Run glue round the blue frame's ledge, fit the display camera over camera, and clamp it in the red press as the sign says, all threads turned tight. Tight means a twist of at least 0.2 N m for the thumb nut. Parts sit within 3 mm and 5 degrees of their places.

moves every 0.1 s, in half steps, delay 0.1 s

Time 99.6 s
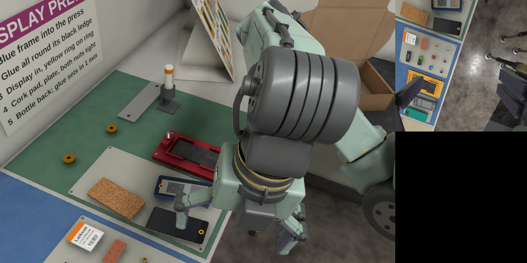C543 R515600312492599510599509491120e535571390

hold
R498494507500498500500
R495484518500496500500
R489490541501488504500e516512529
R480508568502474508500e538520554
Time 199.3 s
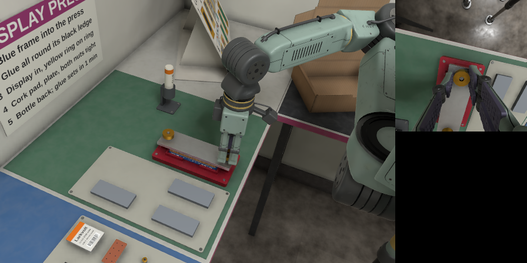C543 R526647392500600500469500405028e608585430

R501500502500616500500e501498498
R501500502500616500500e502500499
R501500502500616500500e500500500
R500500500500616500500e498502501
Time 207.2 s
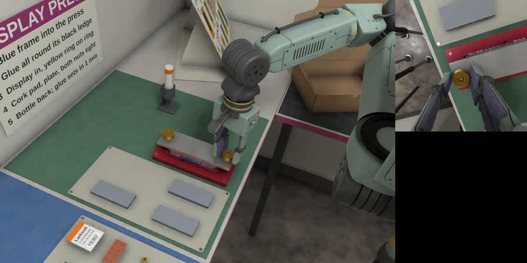C543 R526647392500600500425500566038e609579427

hold
hold
R500500500500450500500
R501500502500402500500
R501500502499386498500
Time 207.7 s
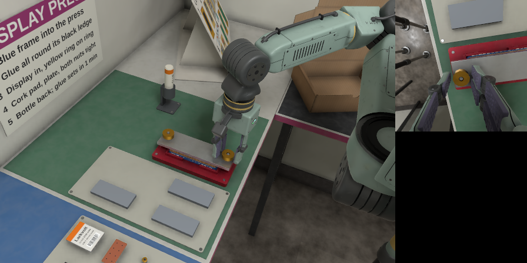C543 R526647392500600500410500544037e609582428

R500500500499386498500e484556523
R500500500500384500500
R501502502500386500500
R501502502500386500500e487544512
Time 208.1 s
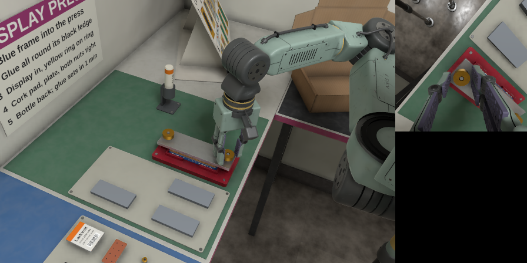C543 R526647392500600500408500460037e606596434

R498500501500384500500e495510504
R498498501502384499500e492502502
R498500501502386499500e499500502
R498502501500382500500e502496499
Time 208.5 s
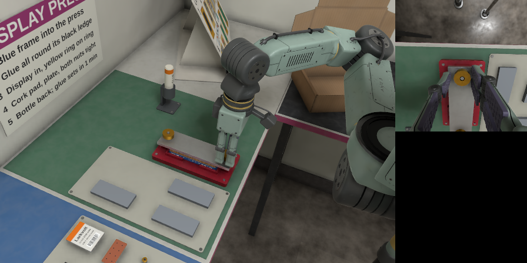C543 R526647393500600500472500404037e604601435

R500500500500384500500e502498499
R499500498500384500500e498502501
R498500499500384500500e496502501
R498500501500386500500e499492498
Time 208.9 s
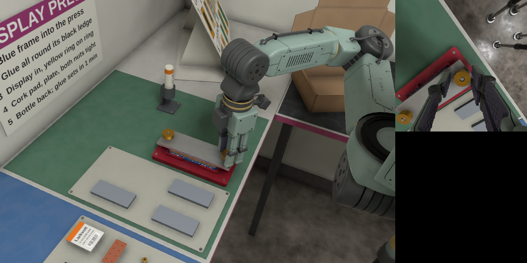C543 R525647393500600500556500417037e604601435

R500500500500384500500e498502501
R501500498500384500500e500500500
R499500498500384500500e496504501
R500500500500386500500e499494498
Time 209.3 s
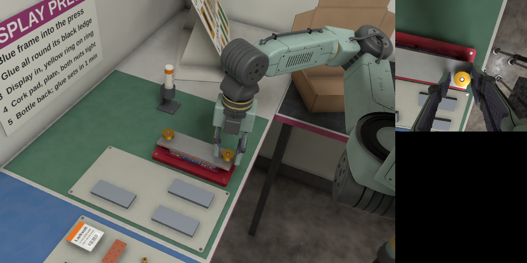C543 R525647392500600500599500489037e604601435

R500500500500384500500e496506501
R502500499500384500500e502500499
R499500498500384500500e498502501
R499500498500398500500e504490499
